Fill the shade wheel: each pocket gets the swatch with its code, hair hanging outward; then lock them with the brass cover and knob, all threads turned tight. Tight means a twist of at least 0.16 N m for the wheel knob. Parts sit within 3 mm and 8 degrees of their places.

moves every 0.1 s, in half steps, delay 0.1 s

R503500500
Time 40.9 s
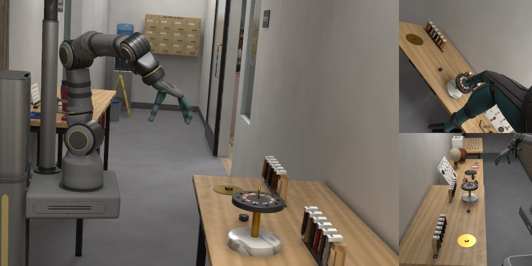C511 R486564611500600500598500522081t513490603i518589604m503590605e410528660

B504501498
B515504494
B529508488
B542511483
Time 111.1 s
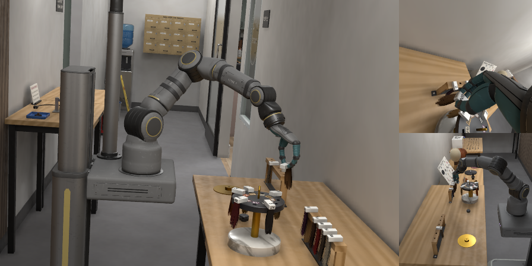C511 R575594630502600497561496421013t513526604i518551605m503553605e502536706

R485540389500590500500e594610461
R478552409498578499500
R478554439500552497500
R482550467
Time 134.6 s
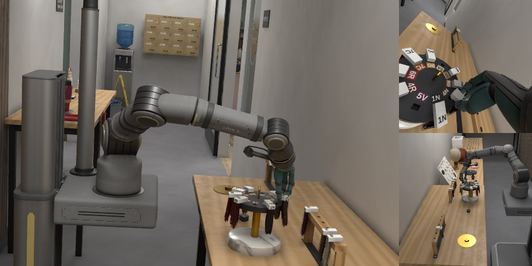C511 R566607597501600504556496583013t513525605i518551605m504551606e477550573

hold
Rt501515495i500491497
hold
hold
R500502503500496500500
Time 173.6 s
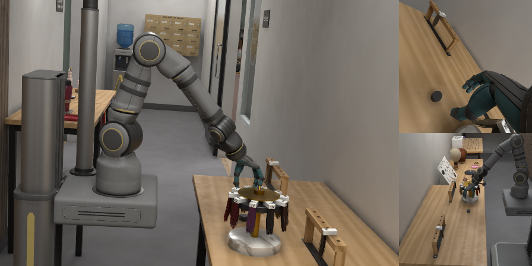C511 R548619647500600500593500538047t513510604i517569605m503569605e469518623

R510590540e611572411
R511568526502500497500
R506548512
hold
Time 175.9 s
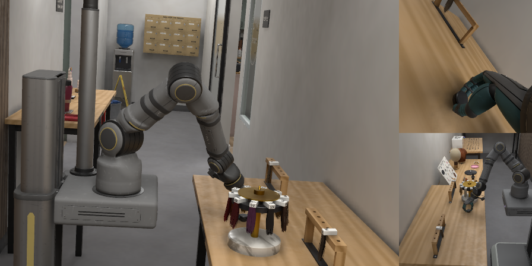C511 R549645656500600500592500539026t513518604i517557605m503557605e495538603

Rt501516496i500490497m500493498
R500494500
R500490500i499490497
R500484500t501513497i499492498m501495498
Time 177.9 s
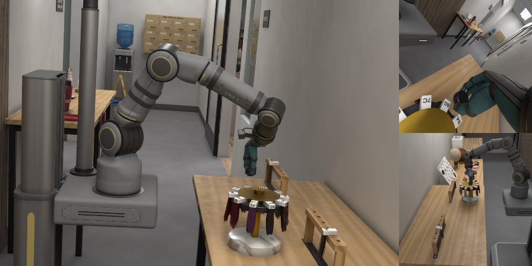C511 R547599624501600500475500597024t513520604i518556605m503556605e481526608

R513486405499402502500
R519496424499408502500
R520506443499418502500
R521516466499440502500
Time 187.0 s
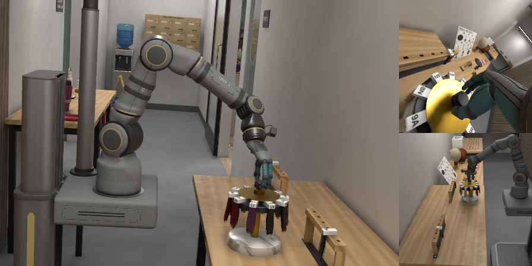C511 R553603606499600500537501407039t512513604i518565605m504565605e472520621

R499500502501398498500
R502500501501410498500
R503498500498418499500
R504498498498428499500
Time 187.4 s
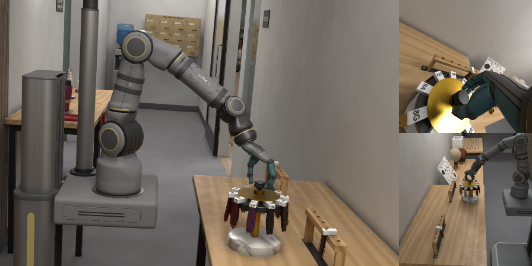C511 R552603607499600501585501448039t512513604i518565605m504565605e461517624

R502498497498432499500
R502500497500436500500
R501500498500428500500
R502498501501418498500
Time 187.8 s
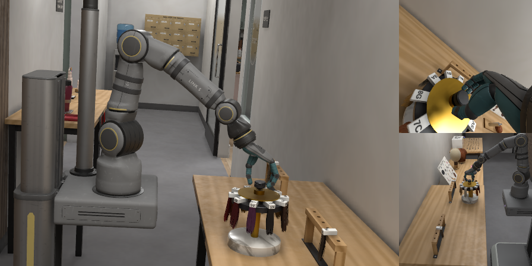C511 R552603607499600500598501482039t512513604i518565605m504565605e460517623

R503496502502406497500
R504498501502392497500
R503498500501378498500e561522435
R501500498501368498500
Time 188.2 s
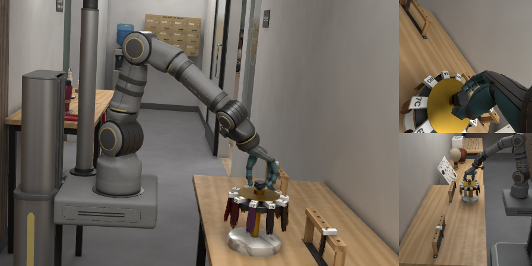C511 R552603607499600500596501529039t512513604i518565605m504565605e465518618

R500500497501364498500
R498500499501362498500
R498500499500362500500
R498500499500362500500
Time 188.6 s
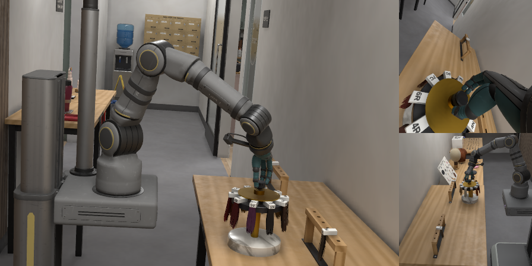C511 R552602607500600500540500592039t512513604i518565605m504565605e477524606

R498500496499364502500
R500500497499364502500
R500500497499366502500
R501500498500384503500
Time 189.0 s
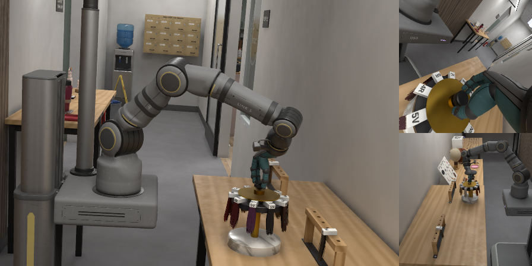C511 R552602607501600500461501592039t512513604i518565605m504565605e491535600

R501498498500406503500
R501498498499440502500
R500498500500468500500
hold
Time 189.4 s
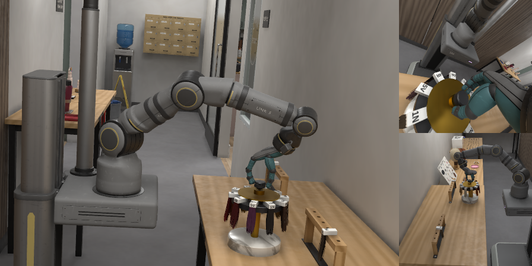C511 R552602606500600500416500555039t512513604i518565605m504565605e499543603

hold
hold
R500500500
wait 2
Rt500504500i500496500m500495500
Rt500510500i500490500m500490500
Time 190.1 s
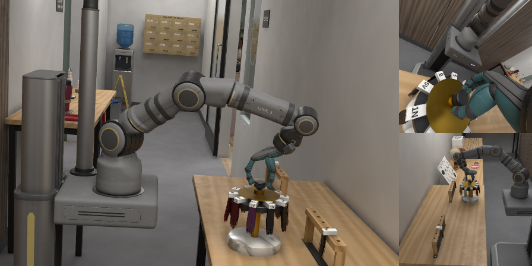C511 R552603606500600500413500550039t512513604i518565605m504565605e500543603

R500500500t500503500i500499500m500499500
Rt501508499i500496499m500498499
Rt501512497i500493498m500497498
Rt502516496i500490498m500494498
R500500500500508500500
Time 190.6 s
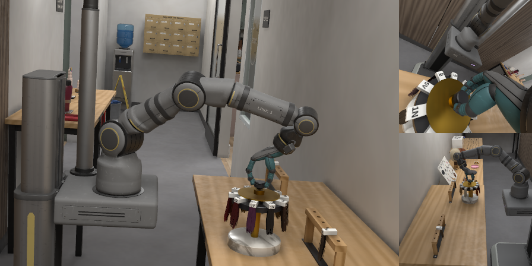C511 R552603606500600500414500550027t513520604i518559605m504559605e500543603

R500498500500530500500t501515496i499491498
R498498499500558500500
R498498499498592499500
R499500502500616500500
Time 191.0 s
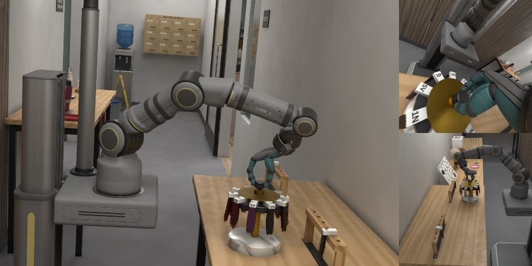C511 R552603606500600500419500558025t512521604i518558605m504558604e499542602

R499500502500630500500
R500500503501636498500
R500498503501638498500
R502498501500638500500
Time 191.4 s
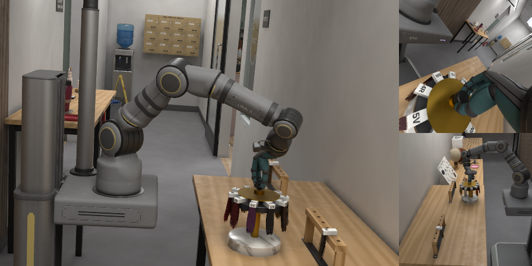C511 R552603607500600500481500598025t512521604i518558605m504558604e488533600

R502498501500636500500
R502500501500636500500
R502500501500636500500
R502500501500632500500
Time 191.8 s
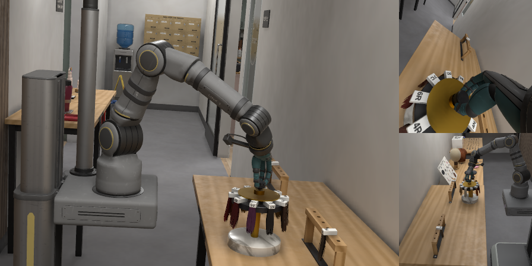C511 R552603607500600500558500582025t512521604i518557605m504558604e474522608

R503500500500620500500
R501500498498608499500
R501500498498594499500t504515496
R503498500498582499500
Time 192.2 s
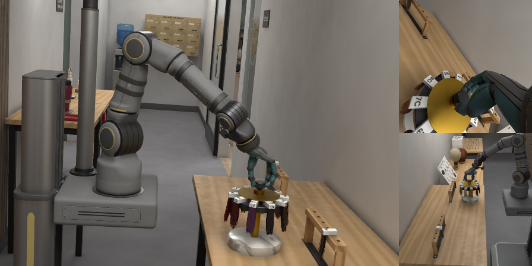C511 R552603607499600500598501522024t511521604i518558605m504558604e463518620

R503498500501570498500
R502500501500564500500
R502500501500564500500
R503500500500572500500
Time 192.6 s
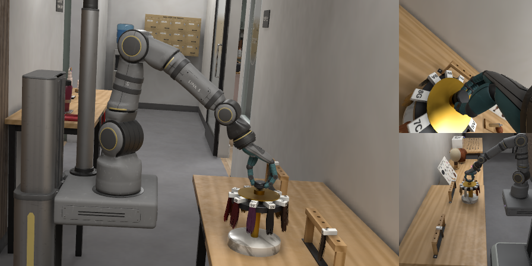C511 R552603607499600500598501478024t512522604i518559605m504559604e460517623

R503500500500580500500
R504498498498586499500t503513497i499489497m500495499
R504498498498602499500
R504498498498618499500
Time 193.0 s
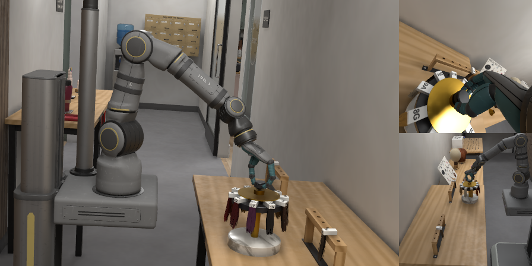C511 R552603607499600501583501444024t512522604i518559605m504559604e462517623

R502500497498632499500
R502500497497638500500
R501500498499640502500
R501500498499640502500t503515496i500491498m500497499e608558483
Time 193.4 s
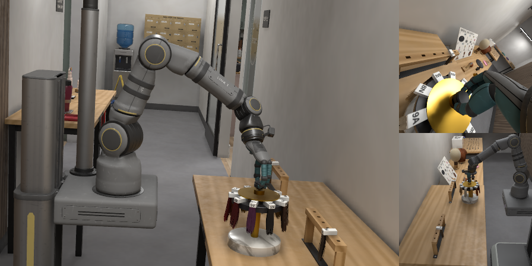C511 R553603607501600501520500402024t512521604i517558605m503558605e475521620

R500500497500638503500
R498500499500636503500
R498500499500618503500
R498500499500594503500
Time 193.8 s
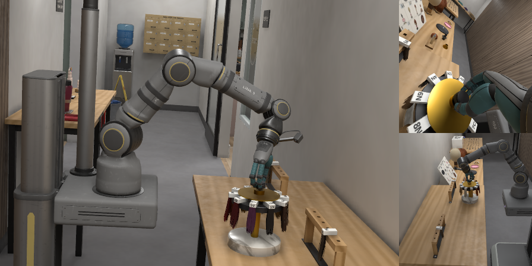C511 R553603606501600500452500412024t511521604i518558605m503558605e492530618

R498500499502560501500
hold
R500500500502512501500
hold
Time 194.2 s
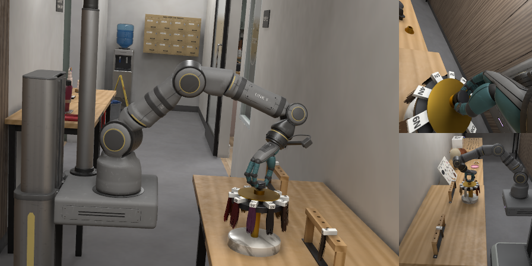C511 R552603606500600500414500448024t512521604i518558605m503558605e498536617

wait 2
R500498500t502508498i500495499m500498500
Rt500501500i500499500m500499500
Rt500499500i500501500m500501500
Rt500499500i500501500m500502500
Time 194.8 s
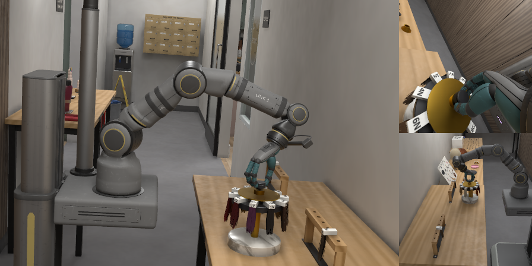C511 R552603606500600500414500450027t512520604i518559605m503559605e499537617

Rt500498500i500502500m500503500
Rt500498500i500503500m500503500
Rt501494500i500505500m500504500
Rt501495500
Rm501503500
hold
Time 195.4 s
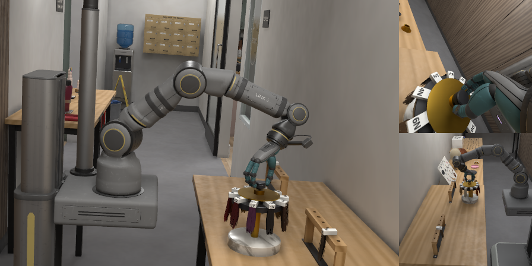C511 R552603606500600500414500450036t512515604i518564605m503564605e498536617

R501500498500490500500
R501500498500468500500
R500500500500438500500e470472503
R500498500500406500500
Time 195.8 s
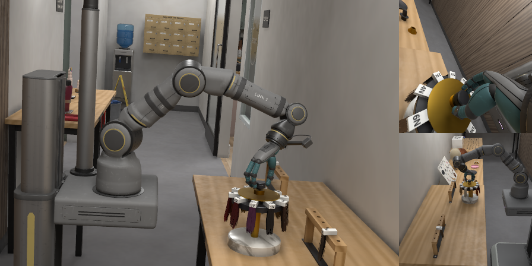C511 R553603606500600500419500441039t512513604i518565605m504565605e498536617

R500496500500382500500
R500496500500368500500
R500496500500364500500
R499498502500364500500
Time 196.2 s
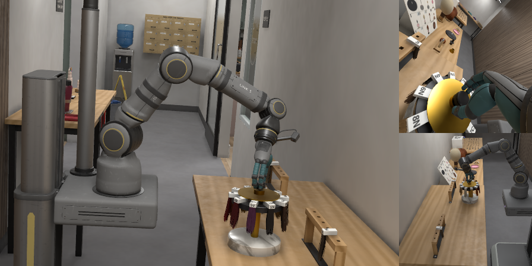C511 R553603606500600500474500403039t512513604i518565605m504565605e488527618

R499498502500364500500
R499500502500364500500
R499500502500370500500
R499500502500386500500
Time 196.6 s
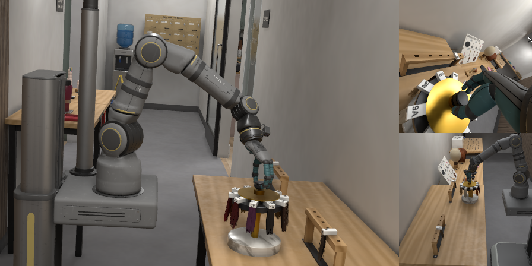C511 R552603607499600500551501414039t512513604i518565605m504565605e470519621

R500500503500402500500
R502498501501412498500
R503498500500422497500
R502498497500430497500
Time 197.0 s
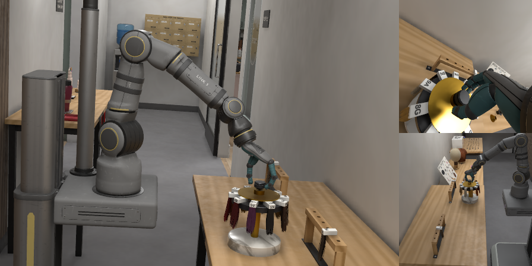C511 R552603607499600501590502456039t512513604i518565605m504565605e461517624

R502498497498436499500
R502498497498436499500
R503500500500428500500
R503500500501416498500
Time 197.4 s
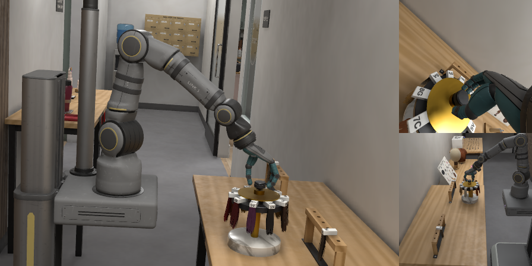C511 R552603607499600500600501493039t512513604i518565605m504565605e460517623

R503498500501404498500
R503498502501388498500
R502498501501376498500e562524434
R501498498501366498500
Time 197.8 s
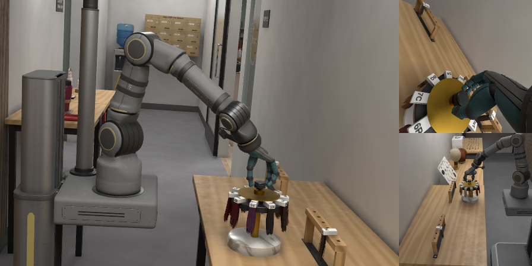C511 R552603607499600499588501548039t512513604i518565605m504565605e465518618

R500500497501364498500
R498500496501362498500
R498500499500362500500
R500500497502364501500
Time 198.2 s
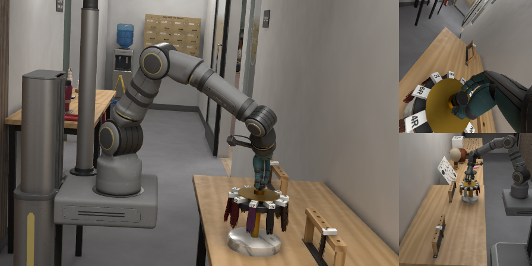C511 R552603607501600499536500593039t512513604i518565605m504565605e478525605

R500500497500364503500
R500500497499364502500
R500500497499368502500
R501500498499388502500
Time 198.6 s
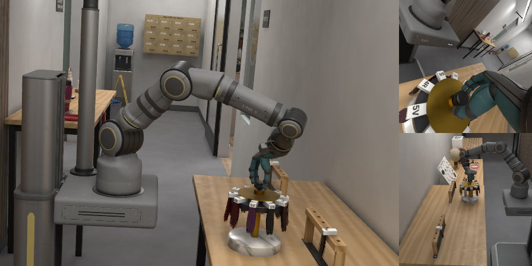C511 R552603607501600500449500586039t512513604i518565605m504565605e492536600

R500498500499412502500
R500498500500446500500
hold
hold
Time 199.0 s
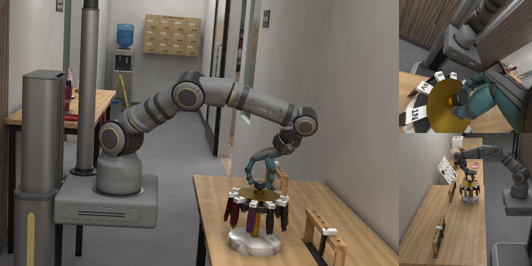C511 R552603606500600500415500552039t512513604i518565605m504565605e499542603

R500500500500498500500
hold
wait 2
Rt500506500i500495500m500495500
Rt500512500i500489500m500489500
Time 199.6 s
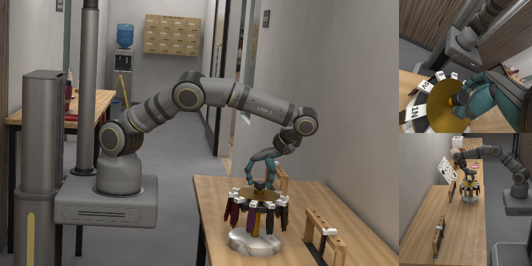C511 R552603606500600500414500550039t512513604i518565605m504565605e500543603

Rt500504500i500499500m500499500
Rt501507498i499497499m500499499
R500500500t501513497i499495498m500500499
Rt501516496i499491498m500497499
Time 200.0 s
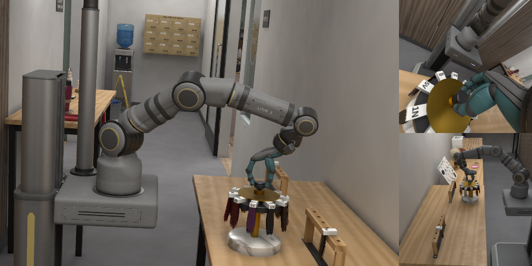C511 R552603606500600500414500550028t513519604i518559605m504560605e500543603

hold
Rt501515496i500491498m500496499
R499498502500512500500
R499498502500534500500m500496499
R499498502500564500500
R498500503500596500500
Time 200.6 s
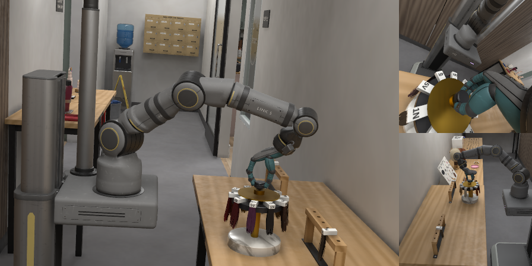C511 R552603606500600500417500556025t513521604i518558605m504559604e499542602

R498500503500620500500t501510498i499495499m500498500
R498500503500634500500
R500500503503638500500t502512497i499494499
R500500503503638500500t502514496i500493498m500498499
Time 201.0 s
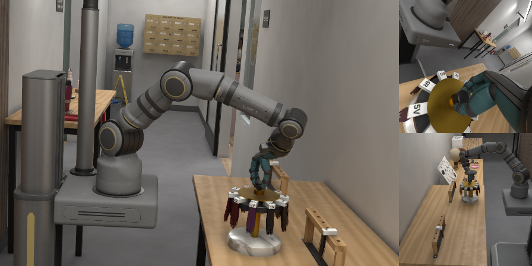C511 R552603606500600499466501594025t512520604i518558605m504558605e490535600

R503500502501638498500t502516496i500492498m500497499
R503500502500638500500
R503500502500638500500
R503500502500636500500
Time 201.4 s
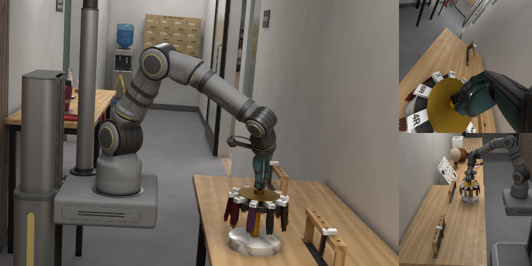C511 R552603607500600500545500590024t512520604i518557605m504558604e476524606

R503500500500628500500
R503500500500616500500
R503500500498604499500
R503500500498590499500t503513497i499494499m500498500
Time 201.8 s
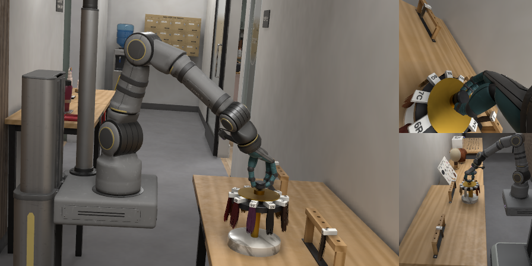C511 R552603607499600500591501541024t512521604i518557605m504558604e465518618

R503500500500578497500t503511498i499494499
R504500498501568498500t503512497i499492498m500497499
R504500501501562498500t502513497i499491498m500496499
R504502501501562498500t502514496i499490497
